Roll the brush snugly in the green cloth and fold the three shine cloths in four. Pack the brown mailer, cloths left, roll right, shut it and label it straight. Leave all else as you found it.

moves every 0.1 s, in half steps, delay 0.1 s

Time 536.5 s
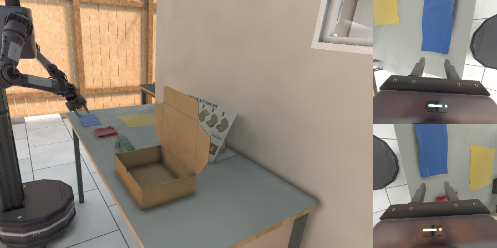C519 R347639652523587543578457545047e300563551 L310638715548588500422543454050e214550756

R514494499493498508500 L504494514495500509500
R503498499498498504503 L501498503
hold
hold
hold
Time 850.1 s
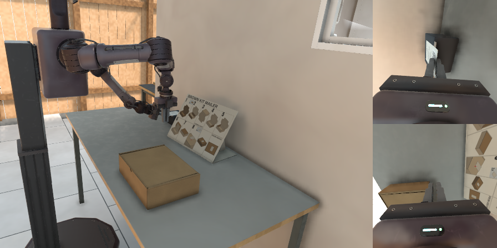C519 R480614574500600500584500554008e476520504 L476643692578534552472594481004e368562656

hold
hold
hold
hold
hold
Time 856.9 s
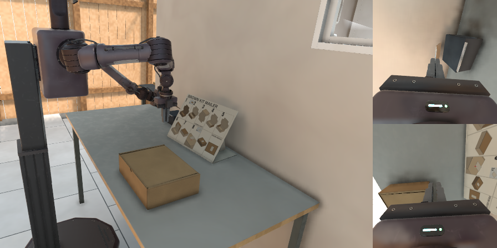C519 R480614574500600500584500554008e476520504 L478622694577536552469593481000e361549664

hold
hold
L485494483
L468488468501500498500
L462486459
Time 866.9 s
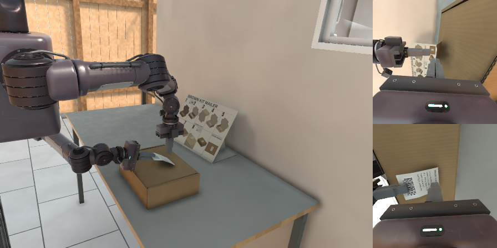C519 R490627507500600500584500554000e477529439 L474626497582525552479597487000e357603503

R498510496 L497508498
R497510498 L496506495
R498510499 L496506495
R499510497 L495508497
R498510496 L495508497
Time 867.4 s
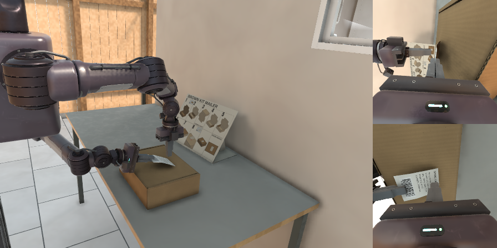C519 R490630507500600500584500554000e476531440 L474629497582525552479597486000e356603502

R497508498 L495508497
R497508498 L496508495
R499510497 L498508496
R499510497 L497508498
R498510499 L497508498
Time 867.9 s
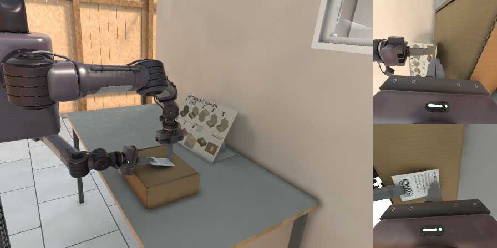C519 R490633507500600500584500554000e476533440 L473631496582525552479597486000e356603501

R497510498 L497508498
R498510496 L498508496
R499510497 L498510496
R499508497 L498510496
R498506496 L497508498
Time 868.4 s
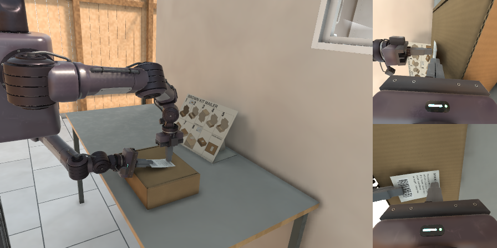C519 R490636507500600500584500554000e475535441 L472634496582525552479597487000e356603501

R499504497
hold
hold
hold
R498502496
R498506496
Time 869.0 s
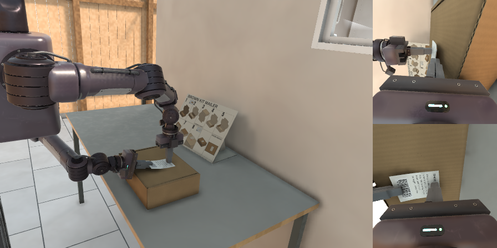C519 R490637507500600500584500554000e475536441 L472635496582525552479597486000e356603501

hold
hold
R498500499
R498502499
hold
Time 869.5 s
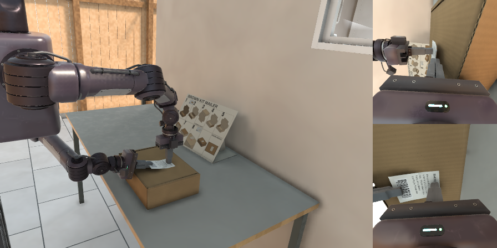C519 R490638507500600500584500554000e474537441 L472635496582525552479597487000e356603501

L499500497500498500500
R498504499
L498498499
hold
hold
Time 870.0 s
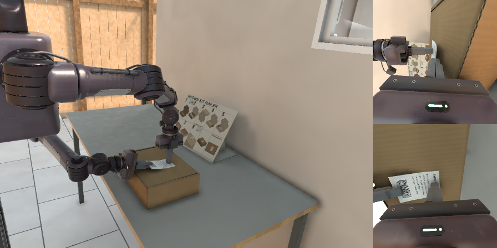C519 R490638507500600500584500554000e474537441 L472635496582525552479597486000e356603500

L498498499500500500510
L498496499
L498494499
R498502499 L497494498
hold
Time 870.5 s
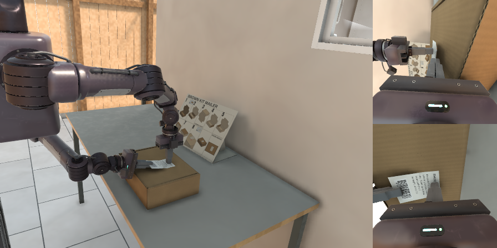C519 R490638507500600500584500554000e474537441 L472634496582525552479597486000e356603500

L497496498
hold
hold
hold
hold
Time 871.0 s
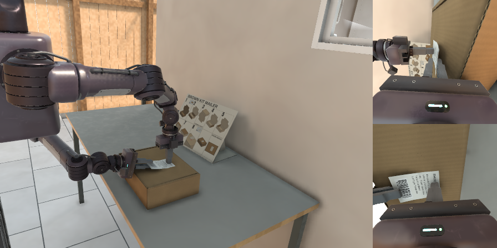C519 R490638507500600500584500554000e474537441 L472634496582525552479597486010e356603500

hold
hold
R498504499 L499498497
L496498495
R498502499 L494498494
L492498495
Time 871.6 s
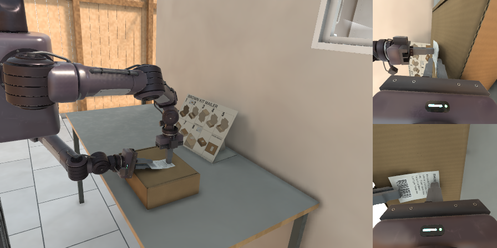C519 R490638507500600500584500554000e474537441 L472634495582525552479597486010e356603500

L490498494
L488500493
L488500493
L490498494
L490498494
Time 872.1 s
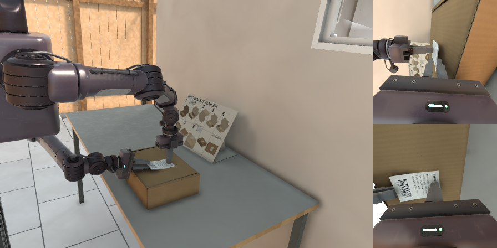C519 R490638507500600500584500554000e474537441 L469634494582525552479597486010e354603500

R498504499 L490498494
L490498494
L490498494
R498502499 L490500494502500501500
L490500494e489502491
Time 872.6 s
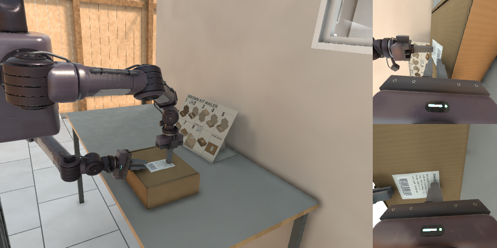C519 R490638507500600500584500554000e474537441 L466633492582525552479597487010e352603499

L491498492e488502490
L489496491e491500492
L488496493e490498494
R498504499 L492496495e492500495
L495498497
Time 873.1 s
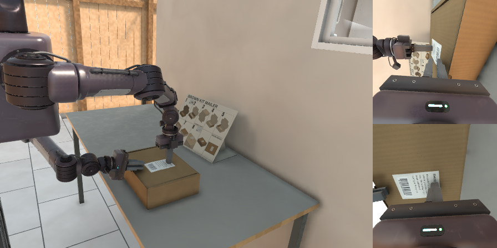C519 R490638507500600500584500554000e474537441 L464633491582525552479597487010e349603497

hold
hold
hold
R498502499 L491498492
L482498484499500502500e482498484
L476498478497500505500e471498475
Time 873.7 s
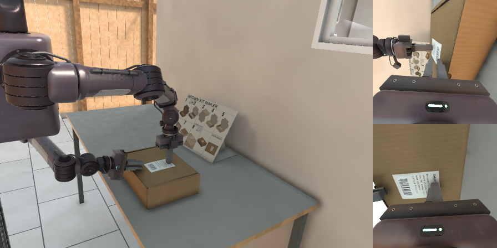C519 R490638507500600500584500554000e474537441 L462633489582525552479597487010e347603495

L476498478495500504500e475498480
L475498480497500505500
L474500481497500505500
R498504499 L474504481496500507500
L476512482495500508500e479496484
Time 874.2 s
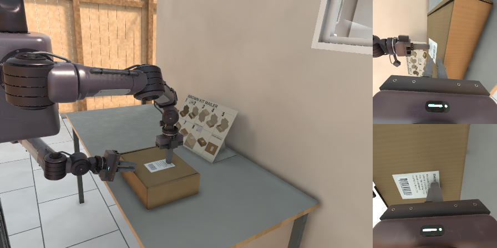C519 R490638507500600500584500554000e474537441 L456633484580530551474595484010e342602492

L479524484493500512500e474494474
L482534487493500512500e481496478
L490538494493500512500
L497538498494500510500
L502534501495500508500
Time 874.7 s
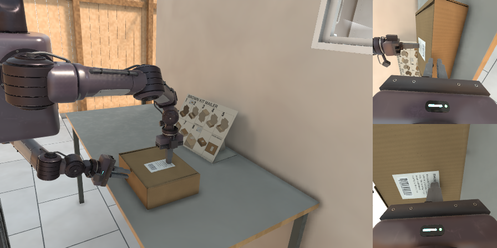C519 R490638507500600500584500554000e474537441 L451641481576543549464590477010e337601487

L505528503495500508500
R498502499 L510518506
L512510507
L508504505
hold
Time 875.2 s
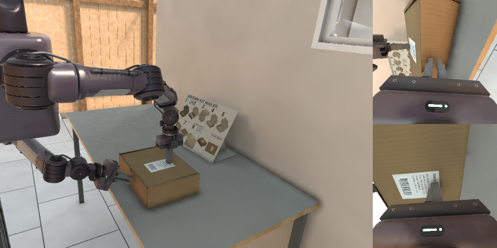C519 R490638507500600500584500554000e474537441 L454647483574547547460588474010e339602487

hold
hold
R495502497 L498500499
R492502495
R486502491
R481502488
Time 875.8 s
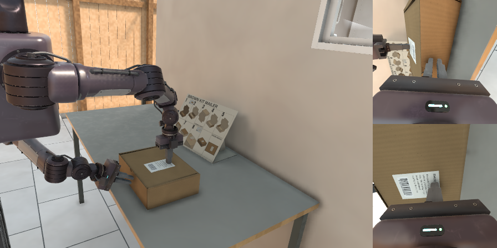C519 R489638507500600500584500554000e475536440 L454647483574548547460588474010e339602487

R481500485
R481500485
R484500488
R486502491
R490502494
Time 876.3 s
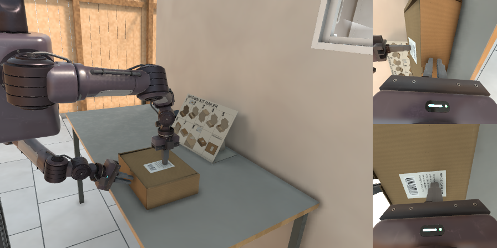C519 R485638504500600500584500554000e478536438 L454647483574548547460588474010e339602487

hold
hold
hold
R493502496
R490502494
R488502490
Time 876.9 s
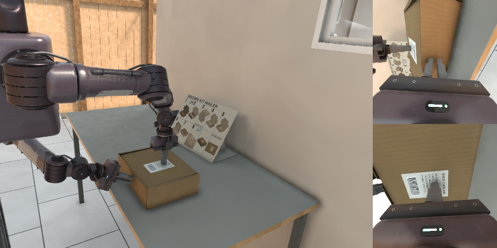C519 R484638504501600500584499553000e478536437 L454647483574547547460588474010e339602487

R486502489
R486502489
R483502489
R481502488
R481502488
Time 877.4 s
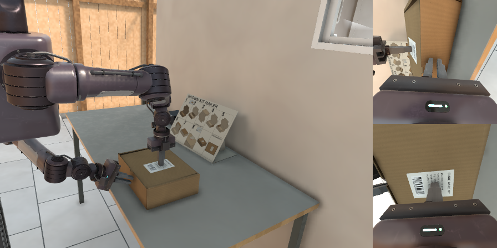C519 R481638501500600500584499554000e480536435 L454647483574548547460588474010e339602487

R481502488
R481502488
R482500487
R482500487
R484500488
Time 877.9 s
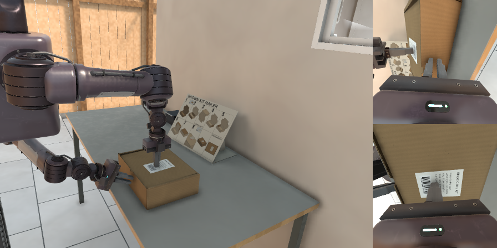C519 R476639499500600500584500554000e481536433 L454647483574547547460588474010e339602487

R483500489
R483500489
R483502489
R485502490
R483502489
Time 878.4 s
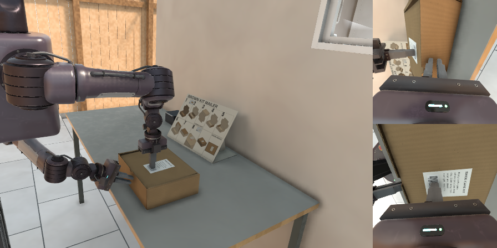C519 R472639496500600500584500554000e482536431 L454647483574547547460588474010e339602487

R486500489
R488502490
R489502491
R486502491
R490502494
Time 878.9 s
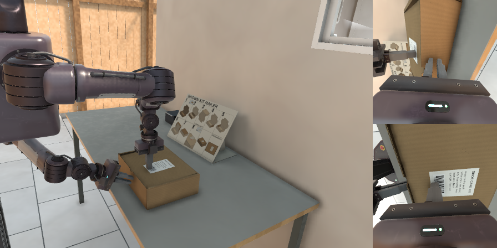C519 R469639494500600500584500554000e483536430 L454647483574547547460588474010e339602487

hold
hold
R502492504
R507484511499502502500
R516482524
R520488532500500500500
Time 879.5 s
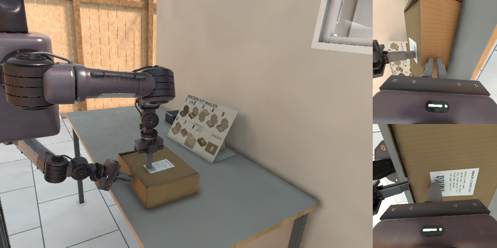C519 R470637496500600500585501553000e482536432 L454647483574547547460588474010e339602487

R527492536
R531494541
R534496540
R535498539
R534498533
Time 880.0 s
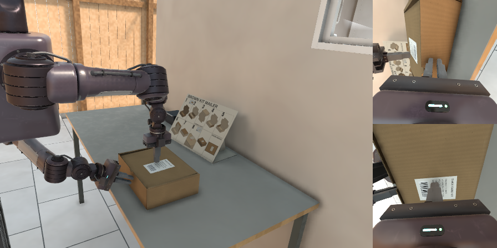C519 R479636507500600499585501553000e475536441 L454647483574548547460588474010e339602487

R531500526
R528506520
R522512514
R513510506
hold
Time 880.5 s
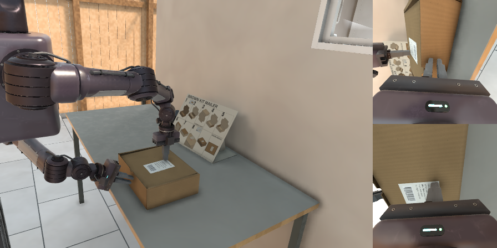C519 R486638513499600499585501553000e467540448 L454647483574548547460588474010e339602487

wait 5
R498500496
hold
hold
R498500496
R498502496
R496502495
R491500492
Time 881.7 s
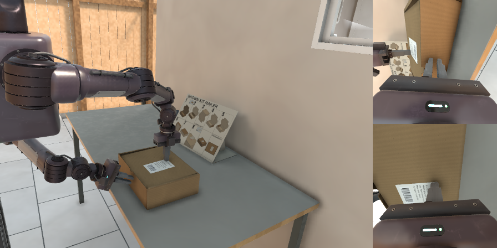C519 R487638513500600500585500553000e467540447 L454647483574547547460588474010e339602487

R484500488
R482502487
R481500485
R479500484
R479500484
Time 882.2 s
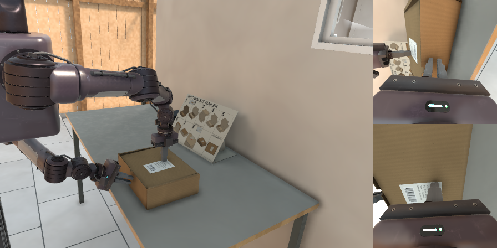C519 R483638511500600500585500553000e472539444 L454647483574548547460588474010e339602487

R479500484
R479500484
R476500485
R476498485
R477498483
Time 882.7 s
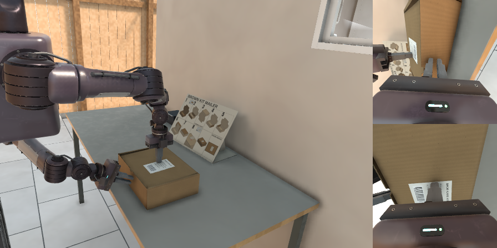C519 R478639508500600500585500553000e474539441 L454647483574548547460588474010e339602487

R479500484
R478500486
R478500486
R479500484
R481500485
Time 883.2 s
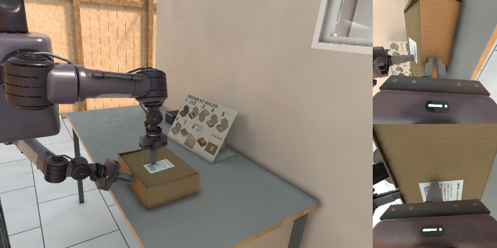C519 R472639504500600500585500553000e478539437 L454647483574548547460588474010e339602487

R481500488
R481500488
R481500488
R483500489500498500500
R485500490
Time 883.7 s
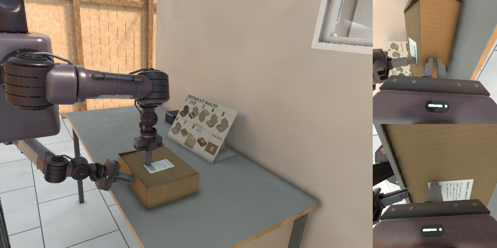C519 R467639501500600500585500553000e479539435 L454647483574548547460588474010e339602487

R491500492
R494500494
hold
hold
hold
R507490497
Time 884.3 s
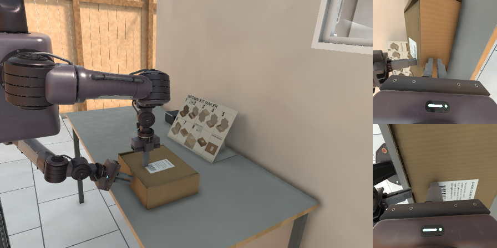C519 R465639500500600500584500554000e479539435 L454647483574548547460588474010e339602487

R518482495
R528484494
R532492494
R540494492
R546494491
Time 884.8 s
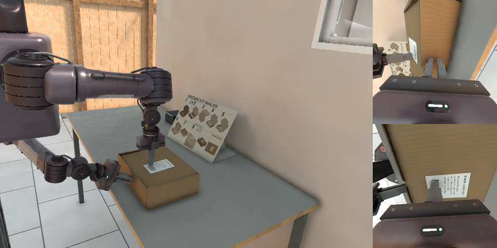C519 R473636499500600500584500554000e481537432 L454647483574548547460588474010e339602487

R551494494503502499500
R552496497
R550496499500500500500
R547496504
R540498508
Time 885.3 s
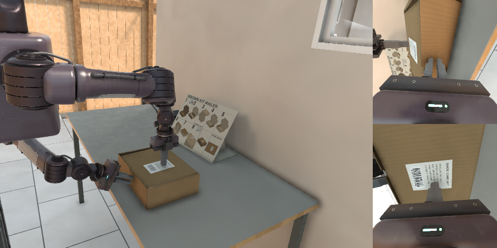C519 R488635498500600500585500553000e482536431 L454647483574548547460588474010e339602487

R531502510
R526508512
R519512512
R510508506
hold
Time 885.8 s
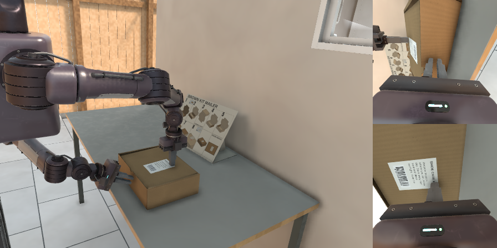C519 R494638502500600500585500553000e479538435 L454647483574548547460588474010e339602487

hold
hold
hold
R498500499
hold
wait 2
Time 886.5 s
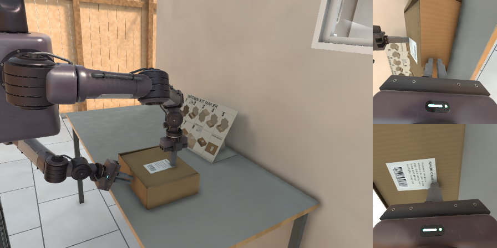C519 R494638502500600500585500553000e479538435 L454647483574548547460588474010e339602487

R498500496
hold
R493500496
R488500493
R486500489
R486500489
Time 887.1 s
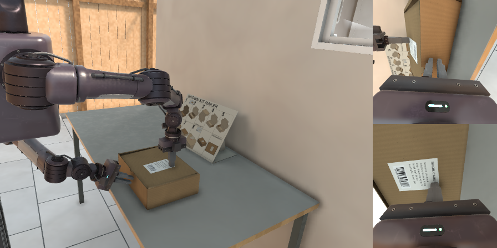C519 R493638501500600500585500553000e480538434 L454647483574548547460588474010e339602487

R483500489
R481500488
R481500488
R480500487
R481500485
